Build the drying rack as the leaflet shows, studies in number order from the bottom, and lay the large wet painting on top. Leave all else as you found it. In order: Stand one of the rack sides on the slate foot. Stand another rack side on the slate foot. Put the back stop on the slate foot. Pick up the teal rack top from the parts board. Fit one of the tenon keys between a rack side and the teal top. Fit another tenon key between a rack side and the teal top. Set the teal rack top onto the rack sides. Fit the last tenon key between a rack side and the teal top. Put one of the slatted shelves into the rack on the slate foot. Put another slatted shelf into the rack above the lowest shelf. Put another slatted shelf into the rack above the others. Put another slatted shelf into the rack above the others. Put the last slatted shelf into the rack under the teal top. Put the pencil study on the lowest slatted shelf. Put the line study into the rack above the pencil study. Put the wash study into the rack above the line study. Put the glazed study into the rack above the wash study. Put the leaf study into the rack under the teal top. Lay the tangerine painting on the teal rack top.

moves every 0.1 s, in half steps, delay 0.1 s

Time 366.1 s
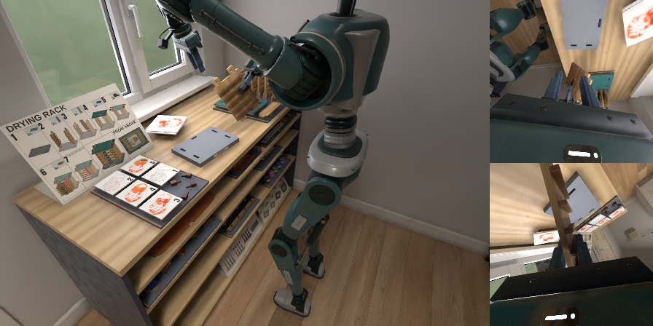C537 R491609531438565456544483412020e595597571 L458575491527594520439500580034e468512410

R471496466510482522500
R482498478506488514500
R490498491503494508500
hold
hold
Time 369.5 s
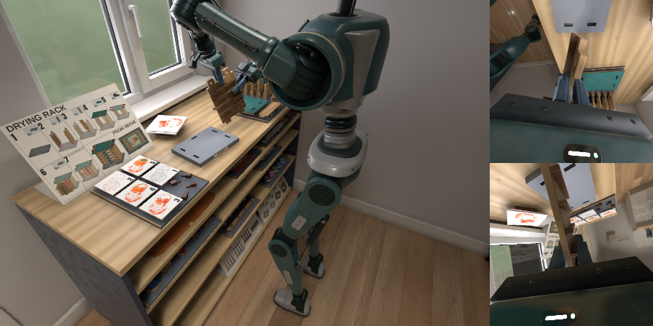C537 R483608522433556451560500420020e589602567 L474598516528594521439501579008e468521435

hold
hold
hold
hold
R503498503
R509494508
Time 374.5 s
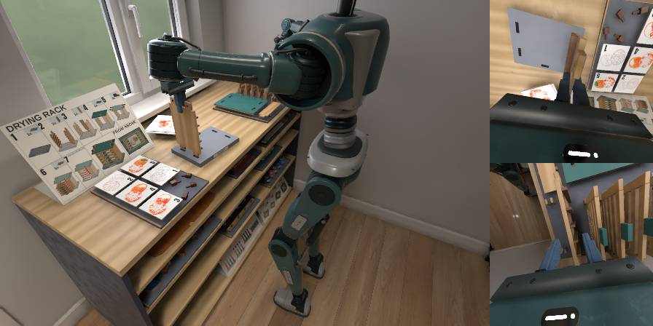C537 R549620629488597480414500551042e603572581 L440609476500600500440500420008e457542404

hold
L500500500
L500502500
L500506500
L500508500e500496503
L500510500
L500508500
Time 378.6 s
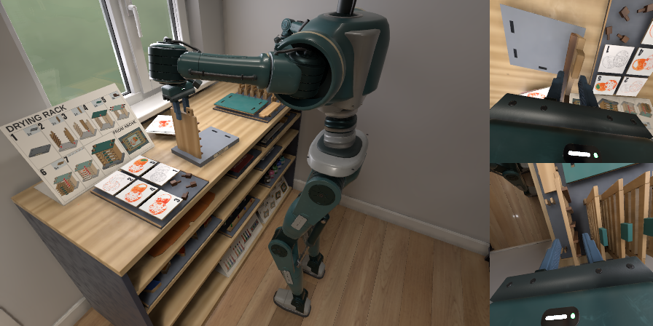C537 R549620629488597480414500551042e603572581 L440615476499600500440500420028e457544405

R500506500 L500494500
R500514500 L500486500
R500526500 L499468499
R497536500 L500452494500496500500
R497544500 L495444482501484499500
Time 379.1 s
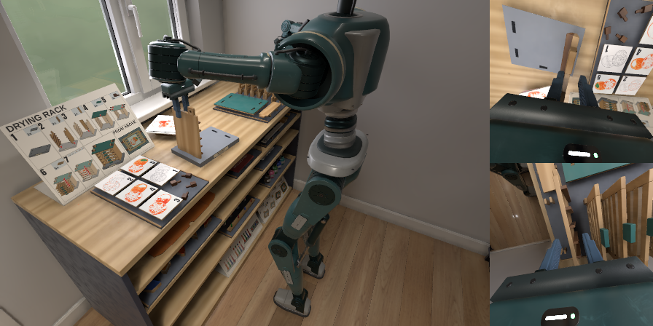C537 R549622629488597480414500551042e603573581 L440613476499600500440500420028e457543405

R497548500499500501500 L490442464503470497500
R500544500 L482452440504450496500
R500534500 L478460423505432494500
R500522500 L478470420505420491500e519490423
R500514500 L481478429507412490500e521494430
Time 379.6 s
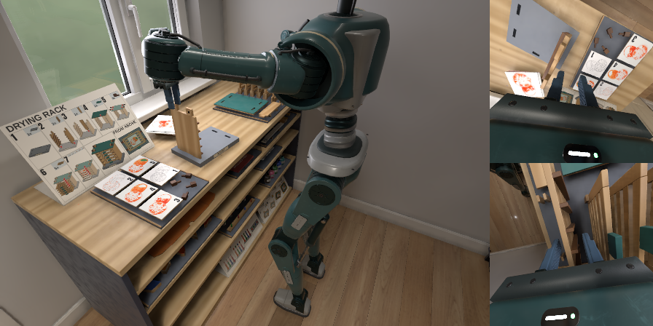C537 R549634629487597479414500551042e601577580 L436598464502600503472504404028e459538391

R500508500 L487486445504410487500e517498448
L494490462502410486500
L494492473501410484500
L498494479499410483500
L498494482498408482500
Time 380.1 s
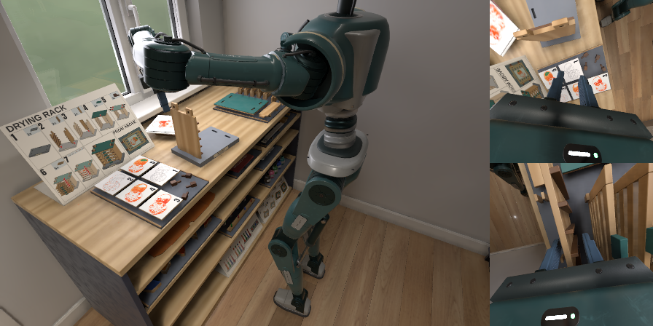C537 R549636629487597479414500551042e600578580 L434594451506599510545506411028e464538378

L498494482499410480500e509496481
L498494479496410478500e509492484
L498494479495412476500
L498496482493412475500
L499494483492414474500
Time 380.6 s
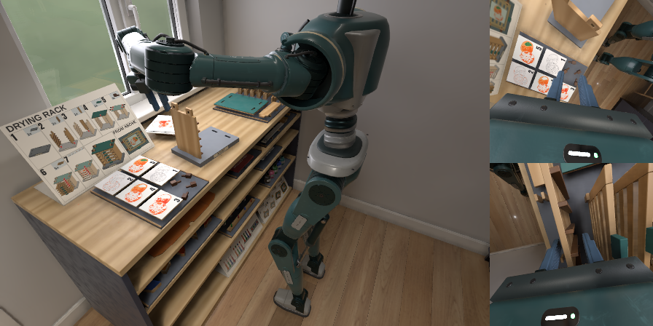C537 R549636629487597479414500551042e600578580 L433593445515597517598488483028e466537373

L498494485490414472500
L496494486490414469500
L495494487490414469500e505496491
L495494490489416468500e505492494
L495494493490418467500
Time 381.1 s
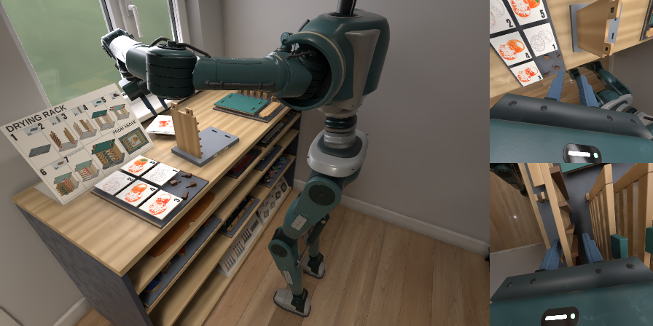C537 R549636629487597479414500551042e600578580 L432591441524594525573466559028e468538370

L495494493488418465500
L494494492487418464500
L494494492485418462500
L492494490484418461500
L491494492482422460500e503494497
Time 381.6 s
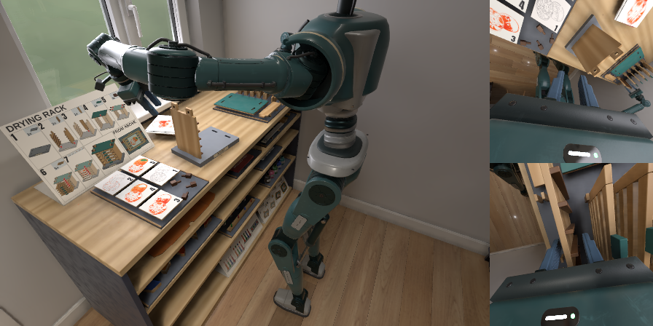C537 R549636629487597479414500551042e600578580 L431589439530588536499463593028e469538368

L493494493482424460500e501492499
L494494495481428461500e503496497
L495496493483440465500e501498499
L495496493486454471500e503494500
L497498497492470482500
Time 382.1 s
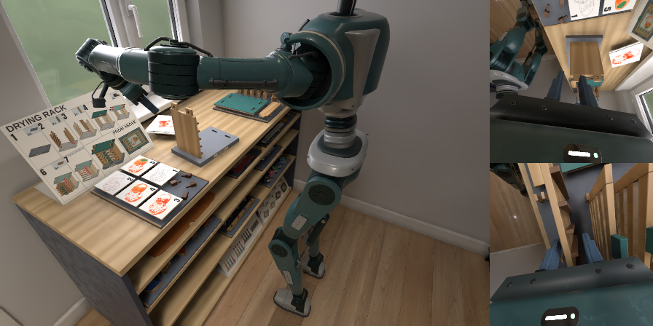C537 R549636629487597479414500551042e600578580 L429588437534583543435487575028e469537367

L499498499495482490500
hold
L499500499499498499500
hold
hold
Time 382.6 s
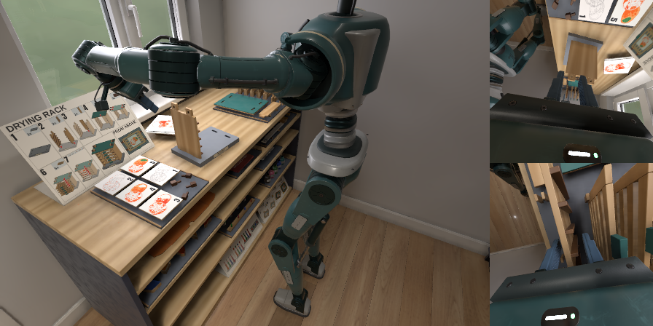C537 R549636629487597479414500551042e600578580 L429587436535582546420500560028e470536367

R500500500500500500460
R500500500500500500460
R500500500500500500460
hold
hold
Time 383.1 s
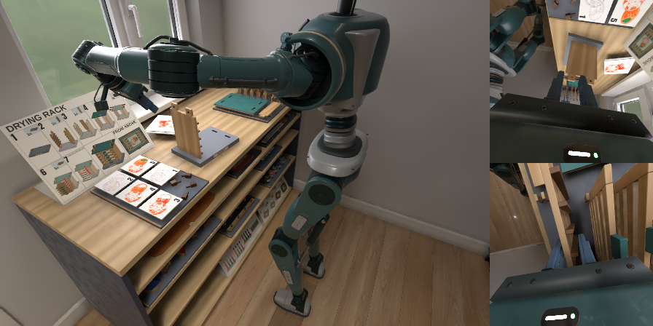C537 R549636629487597479414500551026e600578580 L428587436535582545420501560028e470536367

hold
hold
R500494500
R500486500
R500470500
R500456500
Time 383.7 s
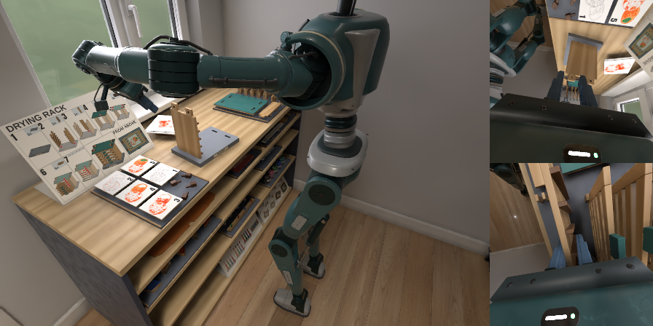C537 R549634629487597479414500551020e601578580 L428587436535582545420501560028e470536367

R498446496
R495444487501498501500
R486448468506496503500
R479460446509494502500
R472470423513494504500
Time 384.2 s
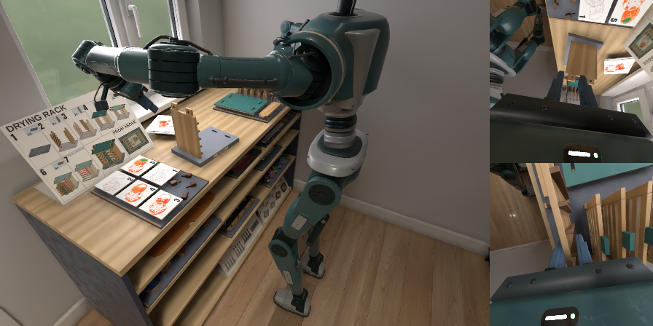C537 R547621624487598483413497549020e605573581 L428587436535582545420501561028e470536367

R464478408516492503500
R461482397519492503500
R460480396520492505500
R455480395523488507500
R450482400526482510500e499496501
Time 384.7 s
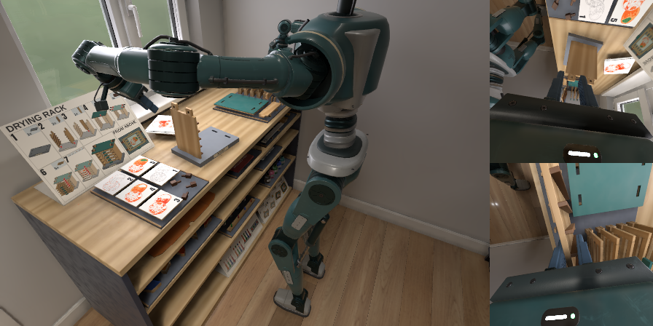C537 R537615599484599500410486541020e617566579 L428587436535582545420501561028e470536367

R441484401530474514500
R436482404535466518500
R433482407538460518500
R431480410541456518500
R428480410545456516500
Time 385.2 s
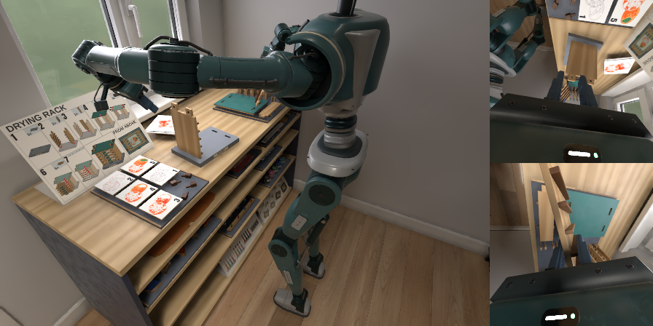C537 R521610573467591524407465505020e612572579 L428587436535582545420501561028e470536367

R428480410549458515500
R428480410551460509500
R429480409553464507500
R431490410553468507500e379542466
R432502411550470507500e392530459
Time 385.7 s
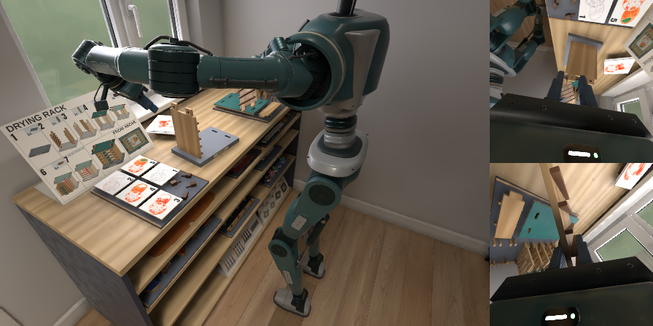C537 R504606551448573545416465459020e584591575 L428587436535582545420501560028e470536367

R434518415546474509500e407528454
R438532417542480511500e420530449
R441540419540482512500e429528444
R444542422536484511500e438524444
R450542430532486510500e446520446
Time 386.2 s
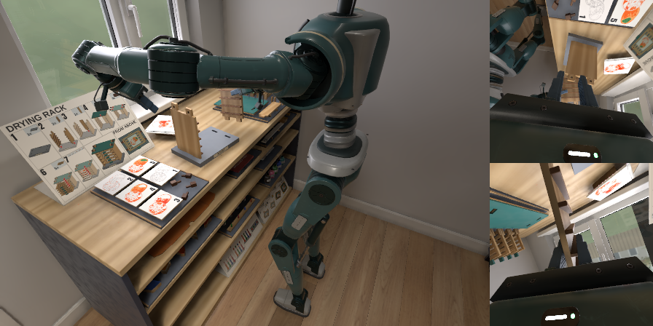C537 R485613526431542558431484429020e559599561 L428587436535582545420501560028e470536367

R456538438529488507500
R465530452523490505500
R473522465516492503500
R483514477510496501500
R491508486507498501500
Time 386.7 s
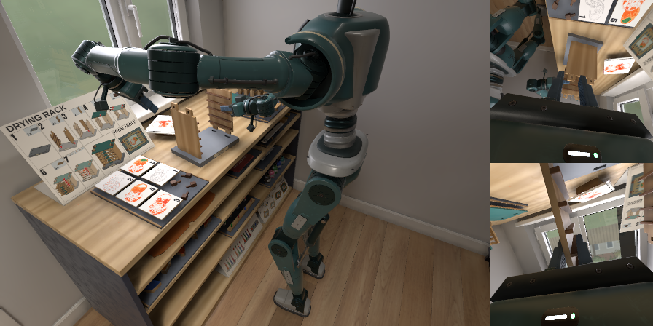C537 R475621513424526559438497421020e548603549 L428587436535582545420501560028e470536367

R495504493
hold
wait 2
R500500500
R500502500
R501504499
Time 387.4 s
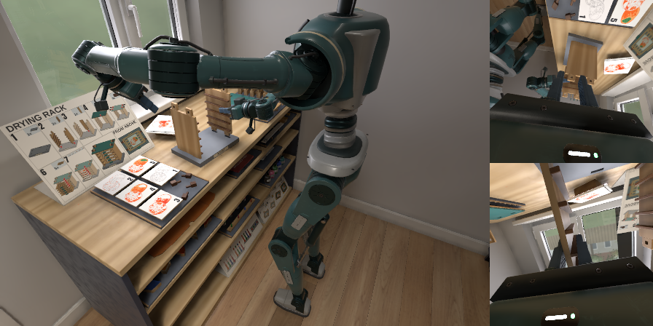C537 R474622511423524559439499421020e547604546 L428587436535582545420501560028e470536367

R501508499503502500500
R501510499
R500510500500500500500
R500508500
R500508500
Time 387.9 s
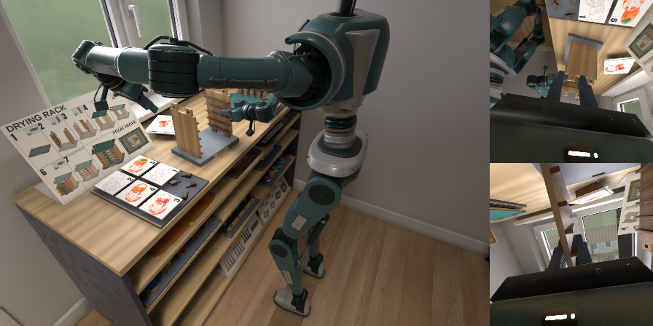C537 R474624510424524560438500421020e547605546 L428587436535582545420501560028e470536367

R500510500e497498500
R500510500
R500508500
R501508499
R501508499
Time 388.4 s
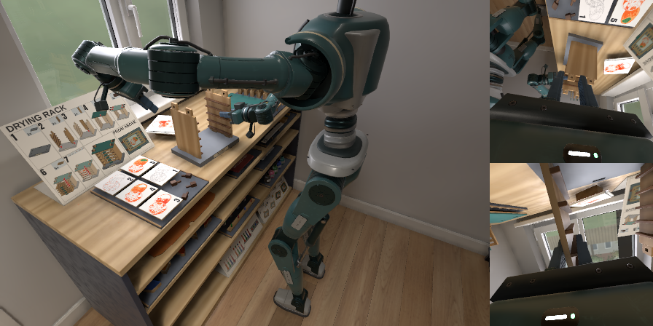C537 R474627511424524560438499421020e547605545 L428587436535582545420501560028e470536367

R500506500
R500504500
hold
hold
R500500500
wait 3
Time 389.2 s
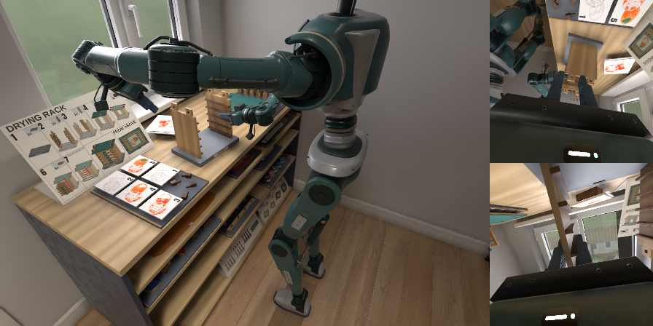C537 R474628510423524560438500421020e548605545 L428587436535582545420501560028e470536367

R500500500500500500510
R500500500500500500506
hold
hold
hold
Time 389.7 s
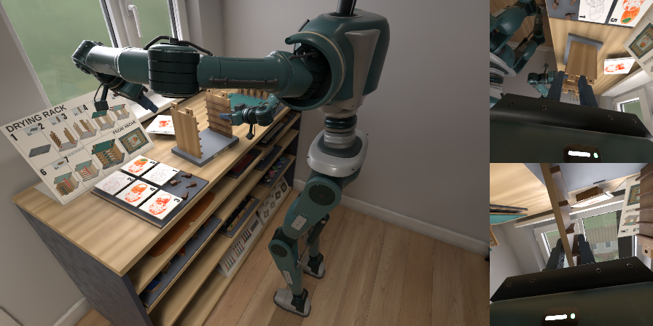C537 R474628510423524560438500421026e548605545 L428587436535582545420501560028e470536367

hold
hold
hold
hold
R500500500500500500532
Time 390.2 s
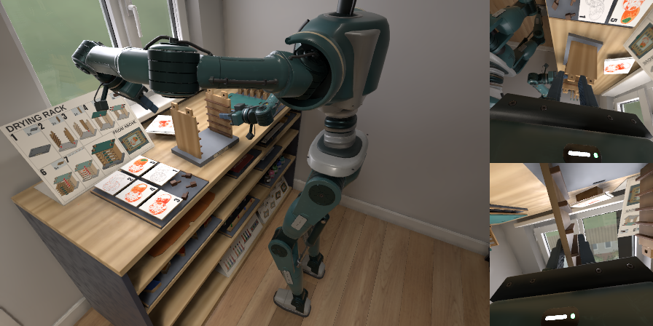C537 R474628510423524560438499421026e548605545 L428587436535582545420501560028e470536367

hold
hold
hold
hold
hold
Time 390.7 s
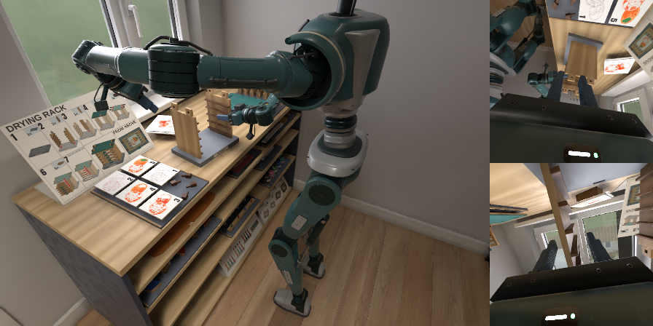C537 R474628510423524560438499421057e548605545 L428587436535582545420501560028e470536367

hold
R507500495
R515500489
R527496479e512516489
R537490474497500500500e526528486
R552492482487500499500e549538493
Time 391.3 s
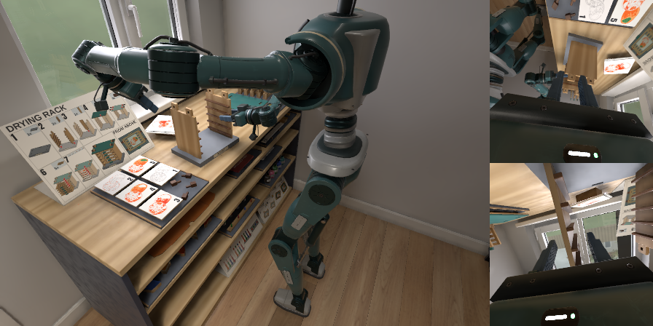C537 R478628507423524560438499421058e549607544 L428587436535582545420501560028e470536367

R561498498479498500500e575542509
R569508525466498499500e599530533 L501500501
R572518549452498497500e609502561
R574524564443500494500e617474585
R574528570439500490500e623448593
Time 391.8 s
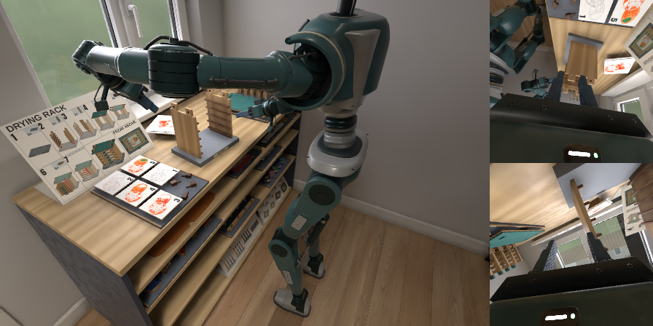C537 R494629511423540550440480423058e570614550 L429587436535582546420500560028e470536367

R569528576437504489500e626422593
R563526579436508488500e623398585
R557526586434514486500e615378572
R548524590436520485500
R544522594435524482500
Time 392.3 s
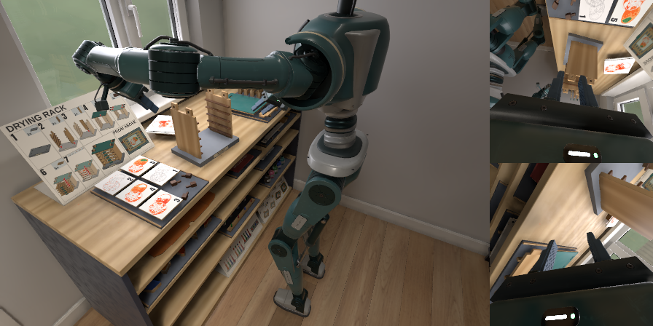C537 R513637534432571518431445453058e603592573 L429587436535582546420501560028e470537367

R541520591438524482500
R534516582447522481500
R528512571452520481500
R526512561457518482500
R528510558458516484500
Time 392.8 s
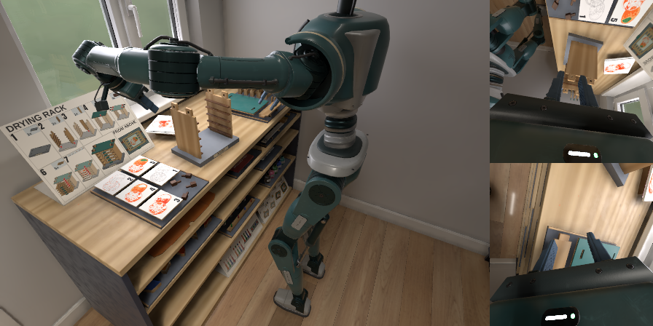C537 R521641555445583493417445494058e618566578 L429587436535582546420500560028e470536367

R528510555458514484500
R527510557458514484500
R533512565452516481500
R538512575444518479500
R536508573445520480500
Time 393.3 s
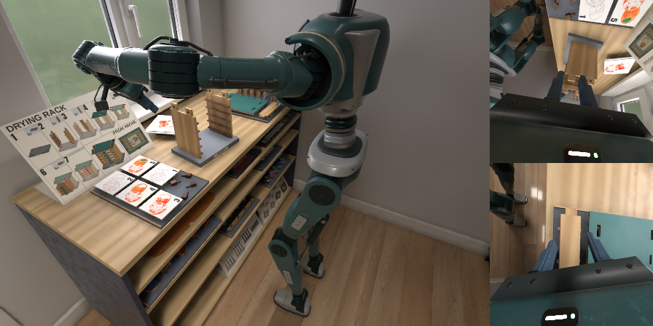C537 R530644574457582463410467530058e619564578 L429587436535582546420500560028e470536367

R534506569452520478500
R528506558464516481500
R522506544474512484500
R514504529484508488500
R508502518491506492500
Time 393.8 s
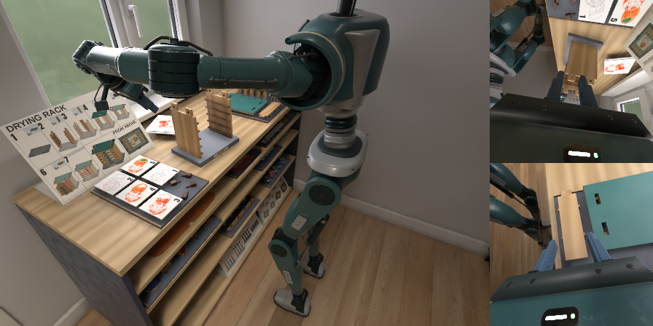C537 R538646589462572442413494549058e611572579 L429587436535582545420501560028e470536367

hold
R501502501500500497500
hold
R500500500
R500500500
R499506501
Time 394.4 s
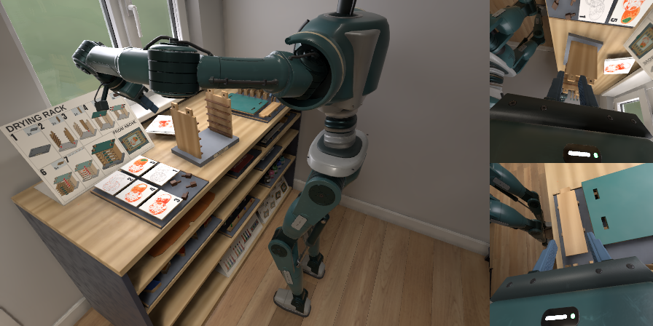C537 R539646591464571439414500551058e609574580 L429587436535582545420501560028e470536367

R499516501
R499528501
R500536503501500501500
R499536501501498501500
R499534501
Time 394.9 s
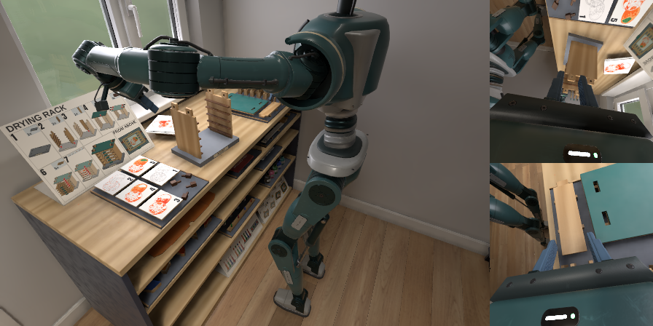C537 R538651591464571439414499551058e607577579 L429587436535582545420501560028e470536367

R499524501
R500514500
R500506500
hold
hold
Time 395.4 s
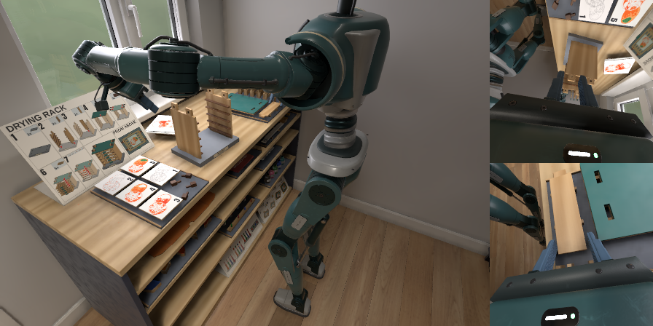C537 R538657591464571439414499550058e604580578 L429587436535582545420501560028e470536367

hold
R500500500500500500460
R500500500500500500460
R500500500500500500460
R500500500500500500490
R500496500500500500490
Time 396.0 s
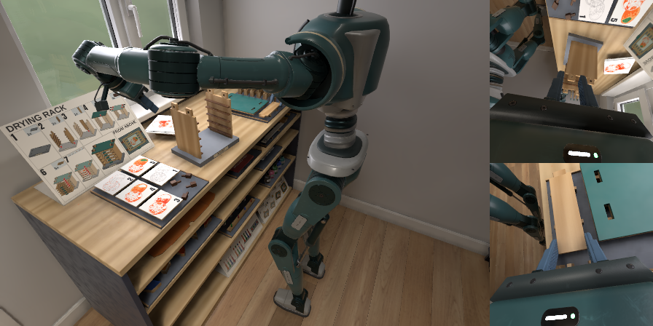C537 R538657591464571439414499550049e604580578 L429587436535582545420501560028e470536367

R500490500500500500490
R497478497
R495464490501498501500
R486450477503496506500
R475440462505494510500
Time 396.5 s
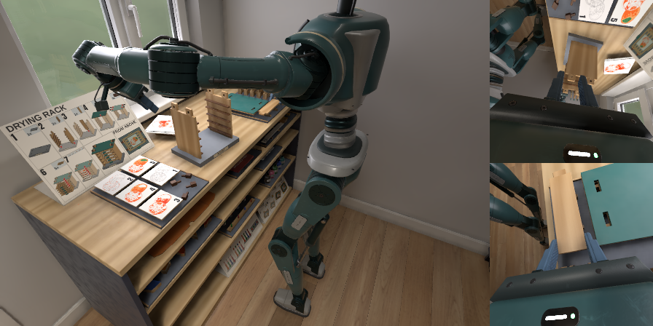C537 R538651590464572440413498549049e606578579 L429587436535582545420501560028e470536367

R466434445506492511500
R457430431509490514500
R452426422509488517500
R454428420509486517500
R452428422511486515500
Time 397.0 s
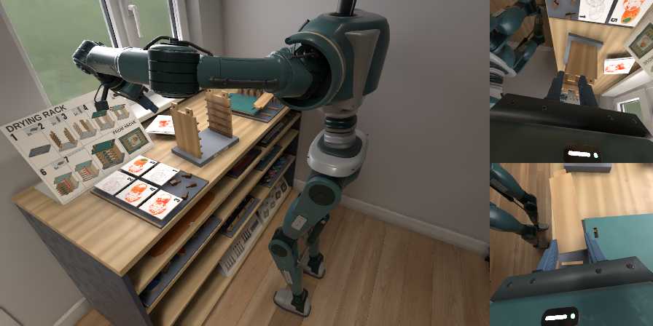C537 R527633573461572443410484541049e614568579 L429587436535582545420501561028e470536367

R451428420512486516500
R451428420511486515500
R451428420511484515500
R451428423512486514500
R451430420512486514500
